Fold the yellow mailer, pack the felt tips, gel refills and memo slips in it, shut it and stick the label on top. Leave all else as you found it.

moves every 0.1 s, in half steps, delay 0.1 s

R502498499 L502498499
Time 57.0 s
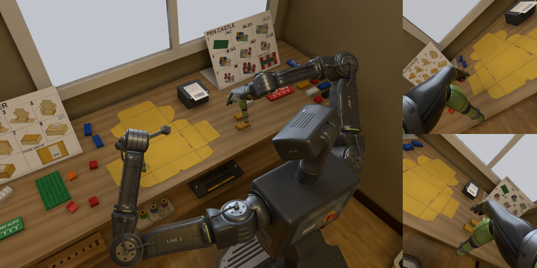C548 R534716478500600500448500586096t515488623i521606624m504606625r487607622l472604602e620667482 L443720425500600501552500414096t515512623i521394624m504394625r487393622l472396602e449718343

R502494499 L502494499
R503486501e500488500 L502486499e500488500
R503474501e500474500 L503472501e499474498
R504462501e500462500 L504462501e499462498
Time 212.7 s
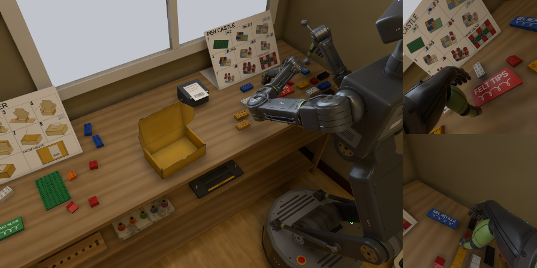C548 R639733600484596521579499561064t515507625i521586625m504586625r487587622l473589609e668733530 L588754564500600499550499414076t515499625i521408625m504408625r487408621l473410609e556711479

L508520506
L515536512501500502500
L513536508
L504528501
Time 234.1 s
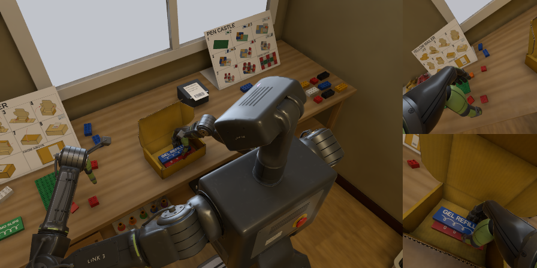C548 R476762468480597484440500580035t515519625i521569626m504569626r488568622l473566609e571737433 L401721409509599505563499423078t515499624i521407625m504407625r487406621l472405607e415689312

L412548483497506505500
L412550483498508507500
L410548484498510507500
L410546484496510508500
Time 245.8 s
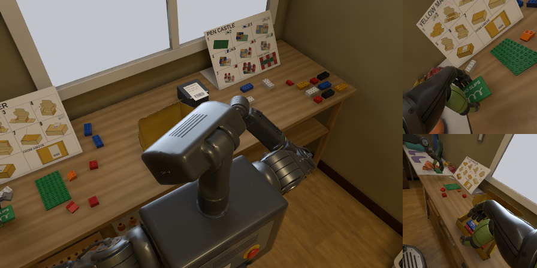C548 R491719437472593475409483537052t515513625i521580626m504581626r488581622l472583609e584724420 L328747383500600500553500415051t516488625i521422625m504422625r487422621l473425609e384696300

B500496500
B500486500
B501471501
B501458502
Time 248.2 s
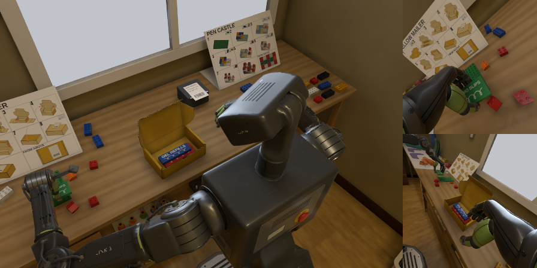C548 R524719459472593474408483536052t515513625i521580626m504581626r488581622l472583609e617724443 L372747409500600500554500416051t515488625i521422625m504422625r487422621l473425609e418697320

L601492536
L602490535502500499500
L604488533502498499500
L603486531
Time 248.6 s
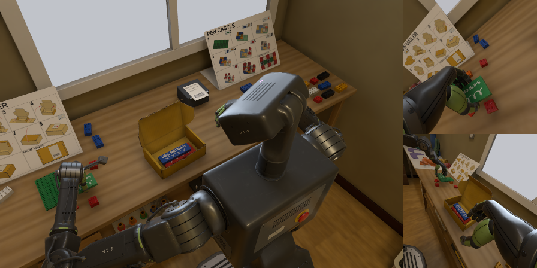C548 R524719459472593474408483536052t515513625i521580626m504581626r488581622l472583609e617724443 L394746417500600502555501416051t515488625i521422625m504422625r487422621l473425609e419699320

L601484532
L601484532499498498500
L599484532e506526544
L600486534e508526554
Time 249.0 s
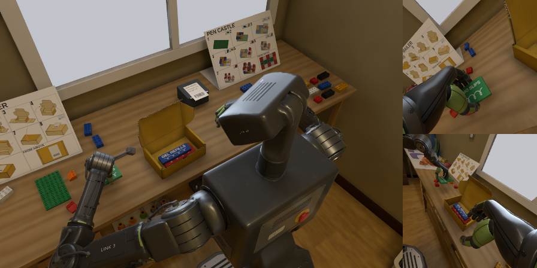C548 R524719460472593474408483536052t515513625i521580626m504581626r488581622l472583609e616724443 L415743424501600502556501417051t515488625i521422625m504422625r487422621l473425609e420704325

L601488538500498500500e513530563
L600492540
L597494544500498500500
L594500547
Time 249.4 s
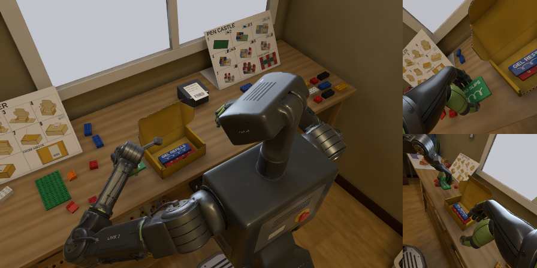C548 R524719460472593474408483536052t515513625i521580626m504581626r488581622l472583609e617724443 L436742433501600502557501418051t515488625i521422625m504422625r487422621l473425609e423711339

L590504554500498500500
L585510560
L580514564498498501500e549518589
L573520568e551512584
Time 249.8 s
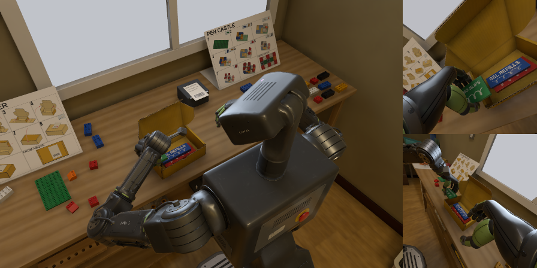C548 R524719460472593474408483536052t515513625i521580626m504581626r488581622l472583609e617724443 L455743445501600501559500419051t515488625i521422625m504422625r487422621l473425609e432718357

L566526573500498500500e556510578
L560530573500498500500e558506571
L547528566501498502500
L535526556
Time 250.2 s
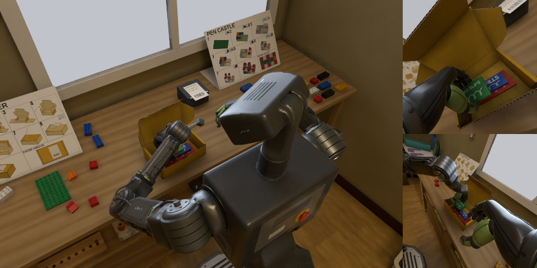C548 R524719460472593474408483536052t515513625i521580626m504581626r488581622l472583609e617724444 L469750461500600499560499420051t515488625i521422625m504422625r487422621l473425609e444720375

L518526530
L504524507
L497524497
L497522497
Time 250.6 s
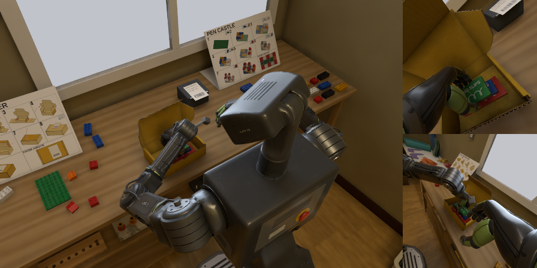C548 R524719460472593474408483536052t515513625i521580626m504581626r488581622l472583609e617724444 L473755467500600500560500420051t515488625i521422625m504422625r487422621l473425609e450720381

L499512498
hold
hold
hold
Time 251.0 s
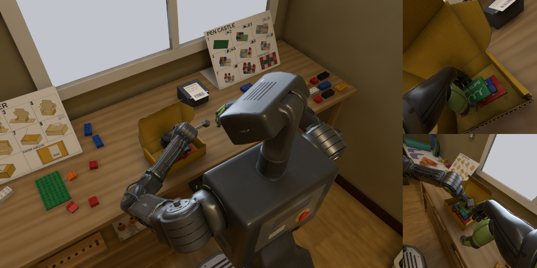C548 R524719460472593474408482536052t515513625i521580626m504581626r488581622l472583609e617724443 L473758467500600500560500420051t515488625i521422625m504422625r487422621l473425609e451722380

hold
hold
L497498497
L496498495
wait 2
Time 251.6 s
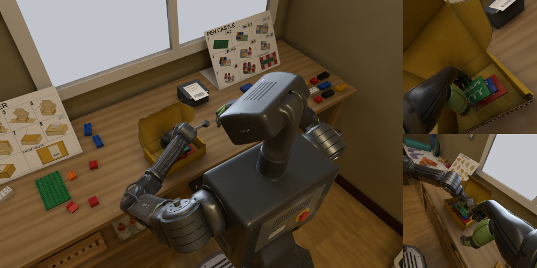C548 R524719460472593474408483536052t515513625i521580626m504581626r488581622l472583609e617724443 L472758467500600500560500420051t515488625i521422625m504422625r487422621l473425609e450722379

L499498498
hold
Lt500490499i500505500m501503500r500501500
Lt499500500i500501500m500501500r500501500
Lt500502500i500498500m500498500r500498500l500498500
Lt500504500i500496500m500496500r500496500l500495500
Lt500507500i500491500m500490500r500490500l500487500
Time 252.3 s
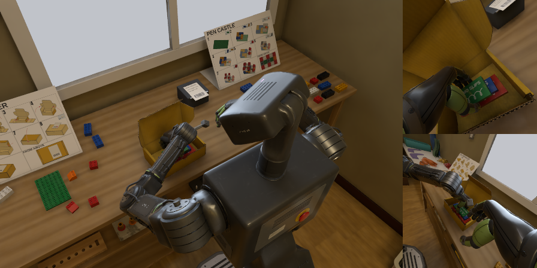C548 R524719460472593474408483536052t515513625i521580626m504581626r488581622l472583609e617724443 L472758467500600500560500420054t515490625i521421625m504421625r487422621l473425609e450722379

Lt500505500m500492500l500487500
Lt500502500
Lm500499500
L499480498t500499500
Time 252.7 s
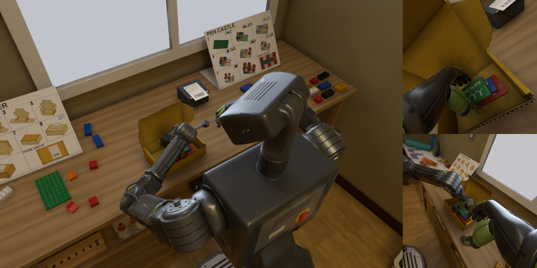C548 R524719460472593474408483536052t515513625i521580626m504581626r488581622l472583609e617724443 L472758467500600500560500420068t515495625i521413625m504412625r487412621l472410609e450722379

L499448498
L499442498
L499466498
hold
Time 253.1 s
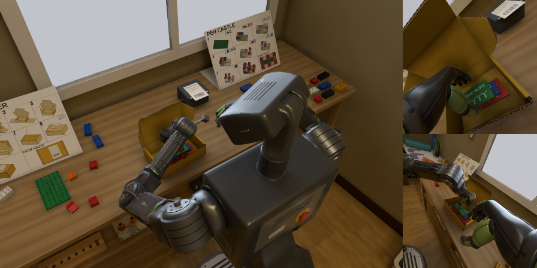C548 R524719460472593474408482536052t515513625i521580626m504581626r488581622l472583609e617724443 L472750467500600500560500420068t515495625i521412625m504412625r487412621l472410609e449720381

hold
hold
Le508508499
Le532530494
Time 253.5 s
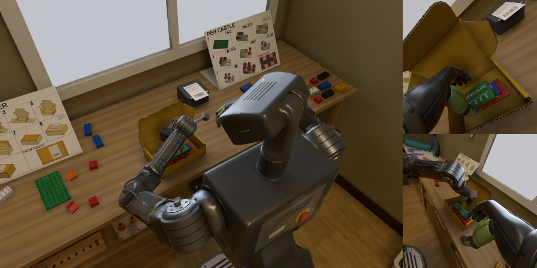C548 R524719460472593474408483536052t515513625i521580626m504581626r488581622l472583609e617724443 L472749467500600500560500420068t515495625i521412625m504412625r487412621l472410609e449719381

L501498497e552546491
L501498497e563548492
Le567544492
Le571538493
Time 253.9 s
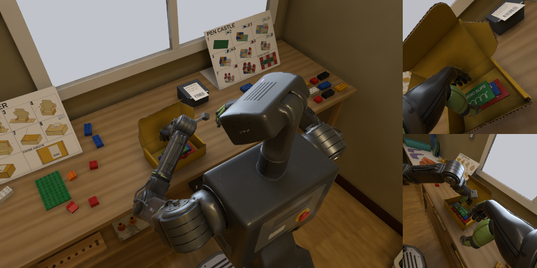C548 R524719460472593474408482536052t515513625i521580626m504581626r488581622l472583609e617724443 L473749467500600500560500420068t515494625i521412625m504412625r487412621l472410609e459727380

L497498497501498502500e577532496
L497496499e579526497
L499498498e563518500
Le532508500
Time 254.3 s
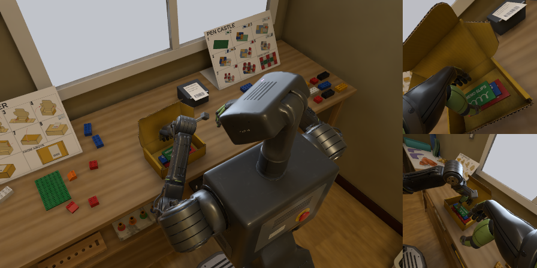C548 R524719460472593474408483536052t515513625i521580626m504581626r488581622l472583609e617724443 L472749467500600500560500420068t515494625i521412625m504412625r487412621l472410609e475734379

hold
hold
hold
R486498522503498514500t500498500i500503500m500502500r500502500l500503500 L495480485512510498500t500499500i500502500m500502500r500503500l500502500e475510477
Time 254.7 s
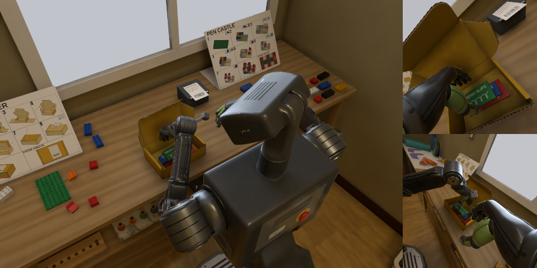C548 R524719460472593474408483536052t515513625i521580626m504581626r488581622l472583609e616724444 L472750467500600500561500420068t515494625i521412625m504412625r487412621l472410609e479735379

R473498545505496528500r500503500l500502500 L491462472525520498500t500496500i500505500m500505500r500505500l500505500e446516453
R467498553504494532500l500502500 L485452463528522497500l500504500e425514441
R467496553506494532500r500501500 L480450458530522496500t500496500e413504436
R468496555507496534500 L477448455530524496500t500497500i500502500e415498429
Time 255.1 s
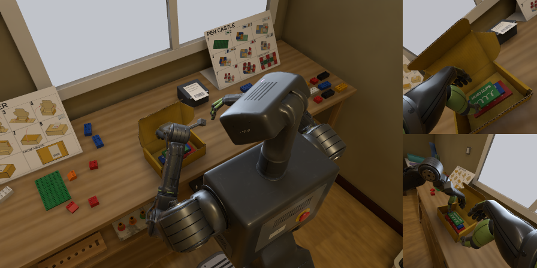C548 R518719469456587475412465532056t515512625i521583626m504583626r488583622l472585609e613728441 L470742462502599517550514414060t515491625i521417625m504417625r487416621l473415609e469738370

R470496556507496534500 L474446454528524495500i500501500e446504427
R468496555507496534500 L470446453528522495500t500496500i500503500m500502500
R465498554506494532500 L468448454530522496500t499500500i500499500m500501500
R460500551506494532500 L463450458530522496500t500501500i500499500m500499500
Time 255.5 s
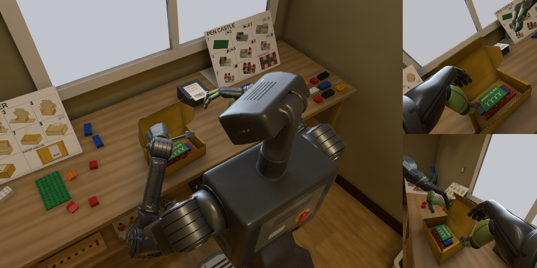C548 R510718482437574477422443527056t515511625i521583626m504583626r488583622l472586609e604732440 L464731453509593537536532412055t515488625i521419625m504418625r487417621l473415609e456738355

R455500549507496534500 L460454463530522496500m500499500
R451502548509496533500 L460458467530520496500
R446506546508496531500 L460462473530520496500
R441510543508496531500 L460468482530522496500
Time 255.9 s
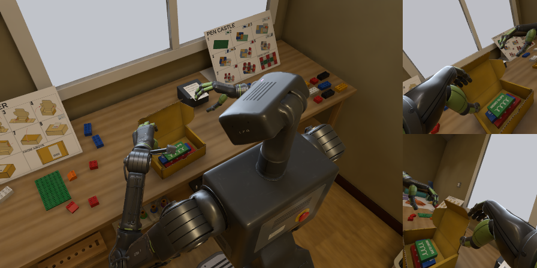C548 R500718493422558477438425520056t515511625i521583626m504583626r488583622l472586609e590734441 L456720447518582555523551417057t515489625i521417625m504417625r487417621l473415609e447736338

R439512537508496529500 L459476491530522496500
R459506522504498520500 L458484499530522496500e461464460
L454490509530520496500e475476483
L456496521530518496500e500502513
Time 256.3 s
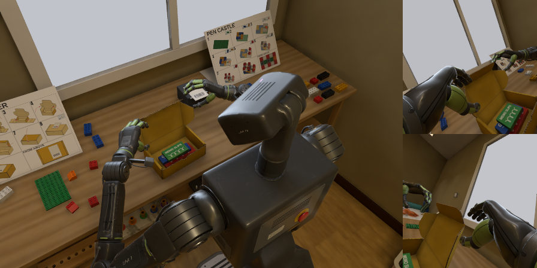C548 R489720499414545477451414516056t515511625i521583626m504583626r488583622l472586609e574732444 L447716446529568568511568427057t515489625i521417625m504417625r487417621l473415609e438729326

L460502530528516497500e523526543
L460512545528518497500e543540578
L460520556530520496500
L476514542523514499500
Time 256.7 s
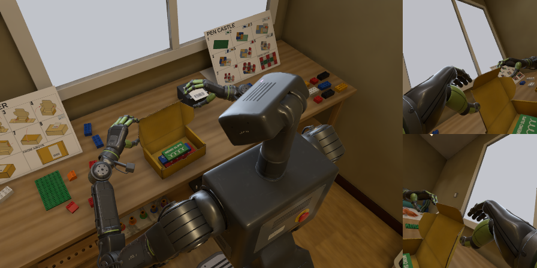C548 R489720499414545477451414516056t515511625i521583626m504583626r488583622l472586609e574732444 L438717454541551576505582443057t515489625i521417625m504417625r487417621l473415609e442732335

hold
L501498497
hold
hold
